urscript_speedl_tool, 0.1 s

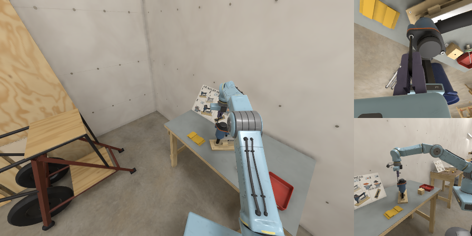R 294 496 638, 0 100 -1, 99 0 -13, 4. Camera 1582, 0 63 78, 100 0 0

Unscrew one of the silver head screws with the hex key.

speedl(in_tool([0.010, 0.008, 0.000, -0.02, 0.00, -1.83]), a=5)
rq_move(255)
